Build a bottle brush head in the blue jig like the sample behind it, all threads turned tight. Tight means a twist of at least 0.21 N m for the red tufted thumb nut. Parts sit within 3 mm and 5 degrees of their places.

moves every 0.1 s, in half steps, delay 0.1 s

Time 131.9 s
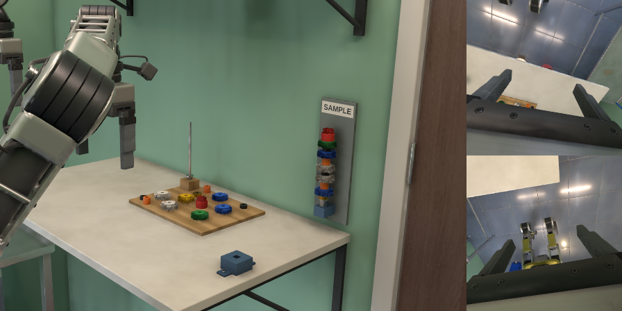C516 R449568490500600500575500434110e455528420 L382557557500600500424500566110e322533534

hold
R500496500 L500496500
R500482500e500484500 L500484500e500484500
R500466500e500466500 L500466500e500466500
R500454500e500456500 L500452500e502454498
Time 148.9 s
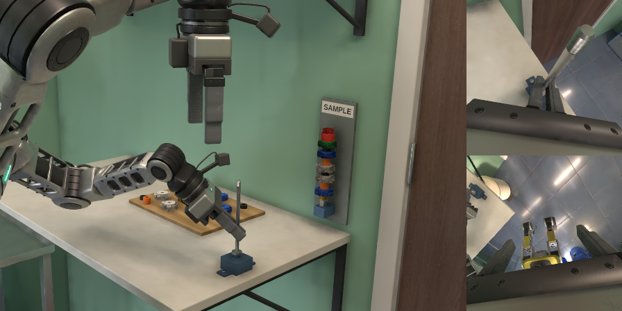C516 R492545449500600500524500403110e457505388 L509620536571571502503500400008e413608570

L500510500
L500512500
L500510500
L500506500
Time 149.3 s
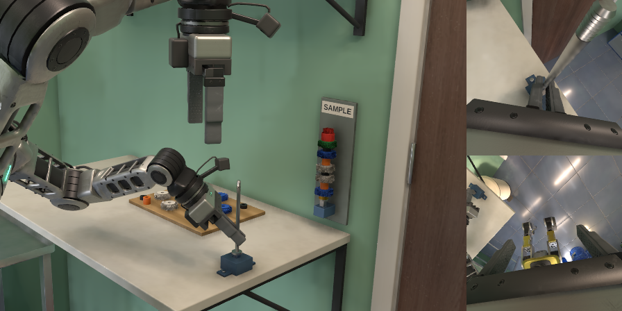C516 R492545449500600500524500403110e457505388 L509623536571571502503500400008e412609570

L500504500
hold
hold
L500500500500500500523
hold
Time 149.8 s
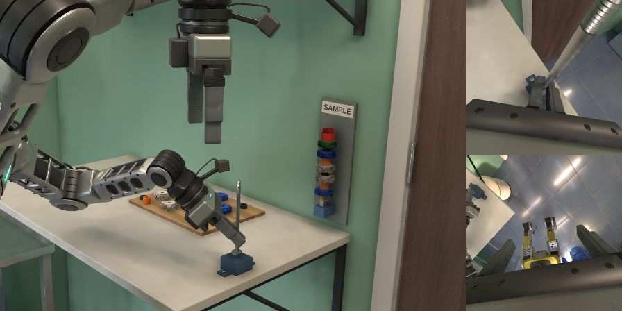C516 R492545449500600500524500403110e457505388 L509623536571571502503500400008e412609570

hold
hold
L496498499500500500509
L472494497
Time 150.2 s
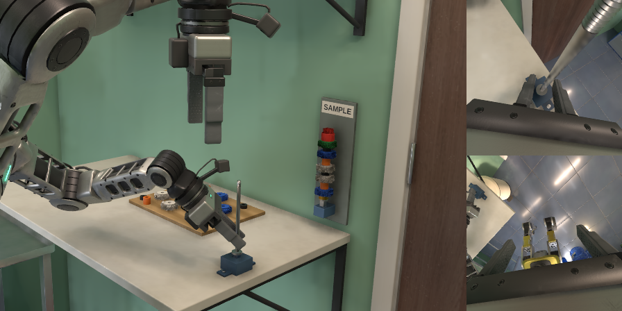C516 R492545449500600500524500403110e457505388 L509623536571571502503500400031e412609570

L448492494500498500500e465502512
L446490494498484500500
L459490492498472500500
L473490493500470500500
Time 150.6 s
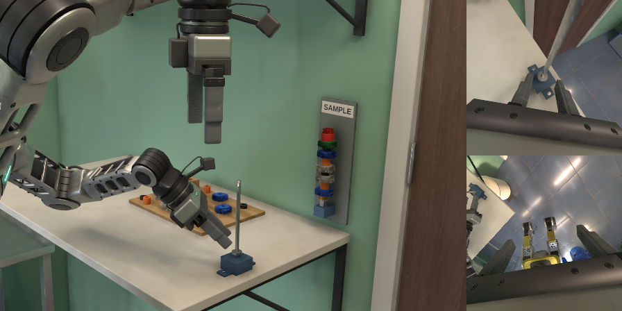C516 R492545449500600500524500403110e457505388 L500622535571571505507500400040e407609571

L481494492500476500500
L491496496
hold
hold
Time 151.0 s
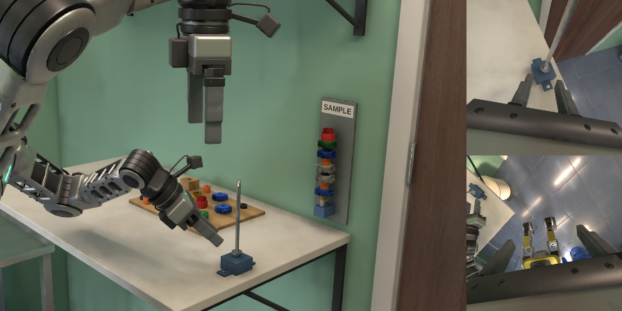C516 R492545449500600500524500403110e457505388 L496620533569570516524499403040e410612568

hold
hold
L497502528502494500500
L491504557500488500500
L486504585500484500500
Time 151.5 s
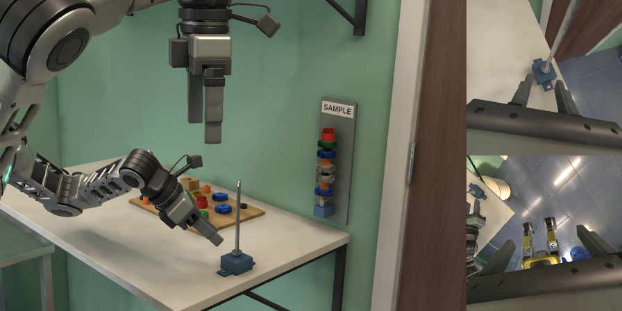C516 R492545449500600500524500403110e457505388 L496620535569570518525500403040e409611569

L485504601500480500500e447474533
L485504609500478500500e445470530
L483506611500478502500e448466529
L483504611500480500500e453464524
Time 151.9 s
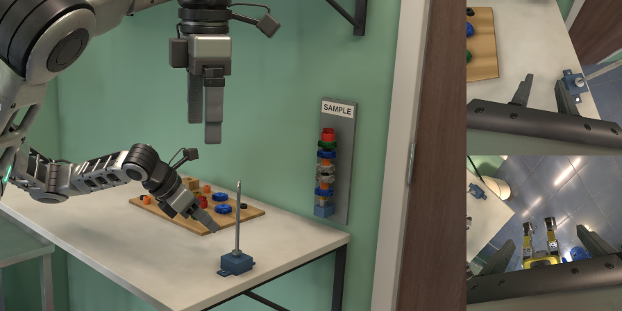C516 R492545449500600500524500403110e457505388 L493621555566570527538499408040e398606576

L483504609500480500500
L483504609500478500500
L483504611502478500497
L483504611502478500500
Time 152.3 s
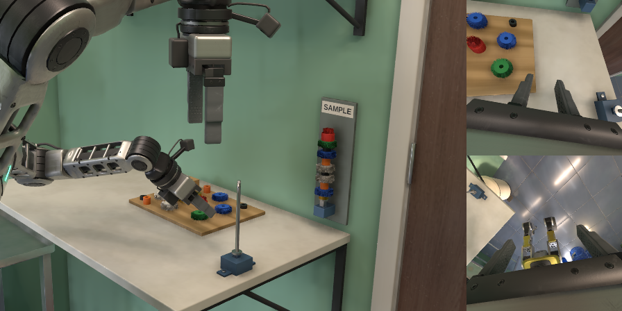C516 R492545449500600500524500403110e457505388 L489622579561571536552499414040e388598581

L483504609500478500500
L483504609500478500500e487484506
L481504608500478500500e493490503
L481504608500478500500e500494502
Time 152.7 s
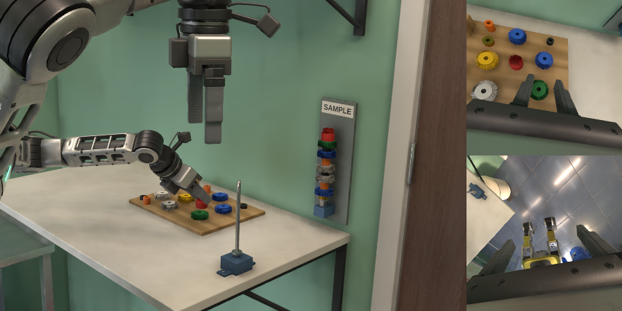C516 R492545449500600500524500403110e457505388 L485623602554571546565500424037e384592583

L481504608502480500500
L484504607502480500500
L482504603500480500500
L486504583500482500500
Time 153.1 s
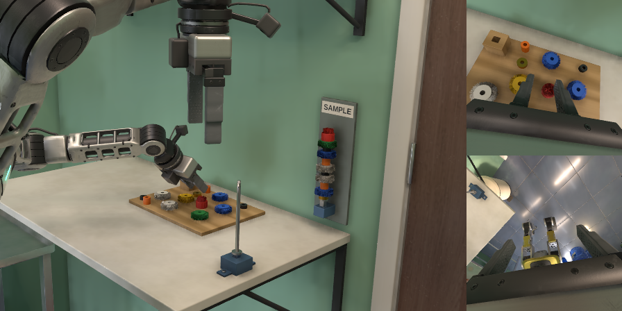C516 R492545449500600500524500403110e457505388 L481624625546571553576500435037e385591583

L491502559500488500500
L496502530
L498500510502498500500
hold
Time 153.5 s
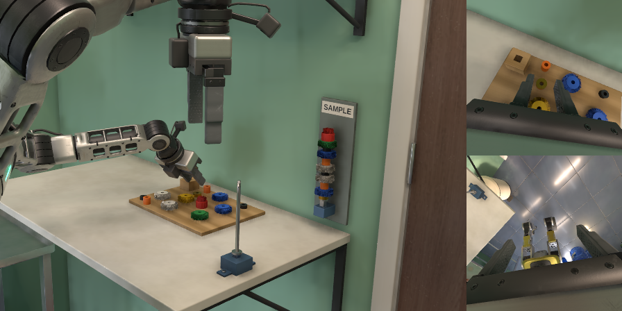C516 R492545449500600500524500403110e457505388 L479624639541571557581500442037e388592583

hold
L503516505
L508530510
L508534512
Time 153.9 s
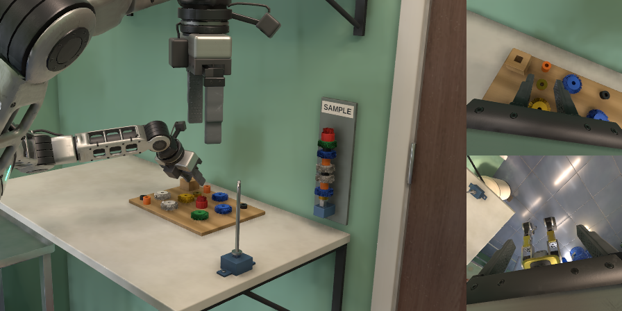C516 R492545449500600500524500403110e457505388 L479625639541571558582500442037e389592583

L506530509
L503526505
L502522502
L500514500
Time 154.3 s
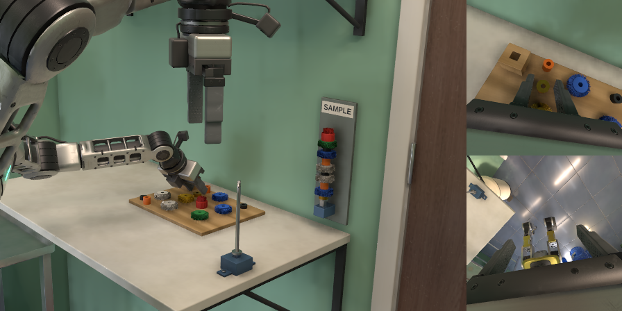C516 R492545449500600500524500403110e457505388 L480632641541571558582500442037e391595582

hold
hold
L500500500500500500464
hold
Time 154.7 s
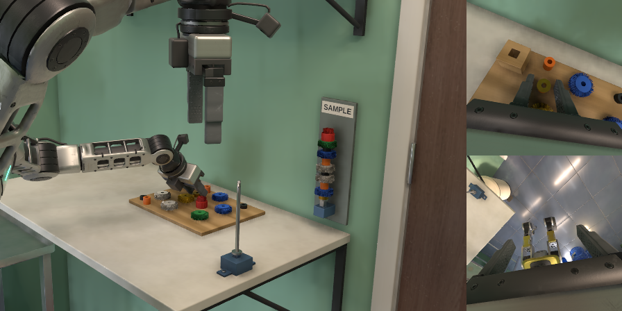C516 R492545449500600500524500403110e457505388 L480634641541571558582500442037e391596582

hold
hold
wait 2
L500474500
L501446496
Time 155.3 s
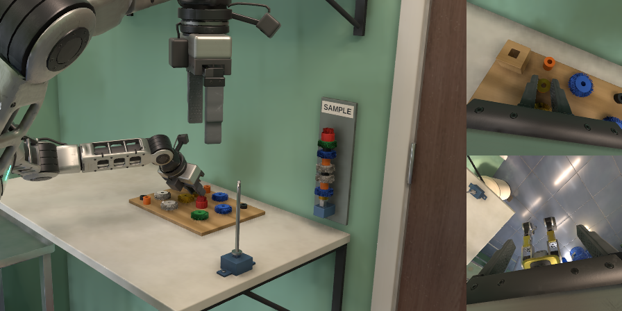C516 R492545449500600500524500403110e457505388 L480634641541571558582500442023e391596582

L506422481500504500500e498478510
L512416459500508500500
L519426434498516500500
L522444415500520500500
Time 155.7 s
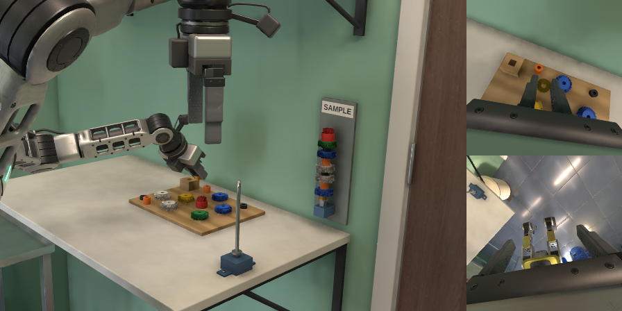C516 R492545449500600500524500403110e457505388 L482617635543570556579500439023e390592583

L524456405500522500500
L527460401500522500500
L527458401498524500500
L527460401498524500500
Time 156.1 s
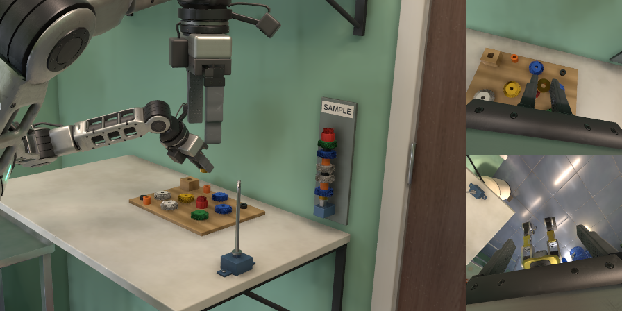C516 R492545449500600500524500403110e457505388 L487608615552570549568500427023e389588585

L525460401500522500500e529512495
L525460401500522500500
L527458403500522500500
L527458403500522500500
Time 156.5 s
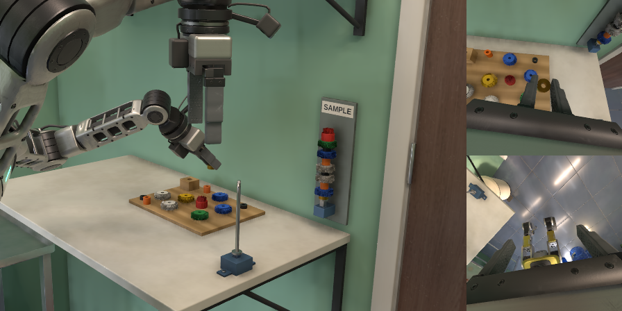C516 R492545449500600500524500403110e457505388 L493599594559571539555500417023e395590584

L525458401500522500500
L525458401498524500500
L525460401498524500500
L525462401500522500500e572502475
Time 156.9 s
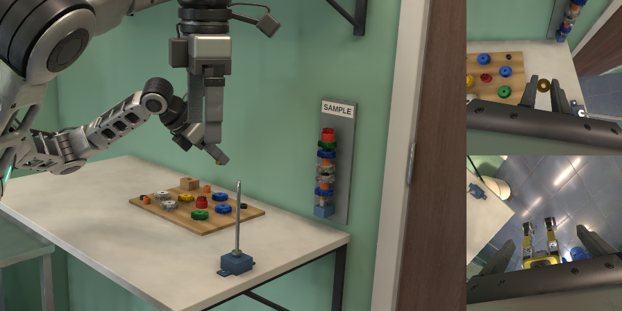C516 R492545449500600500524500403110e457505388 L498590573565571528540500409023e406591582

L523466399500522500500e573506469
L524474397500522500500e569500468
L526488397500516500500e568500464
L525500403e567502460
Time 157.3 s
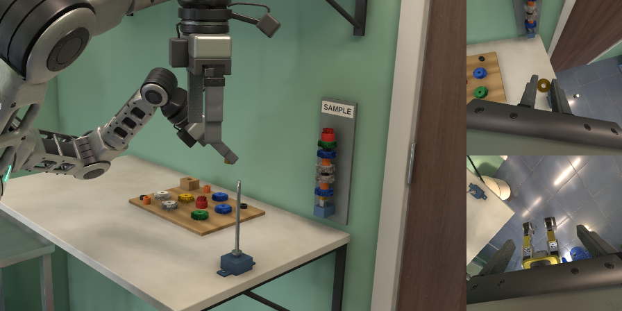C516 R492545449500600500524500403110e457505388 L504583551568571518526500403023e421591576

L519508420e552506463
L513510443e534506474
L506506471498502500500e518504483
hold
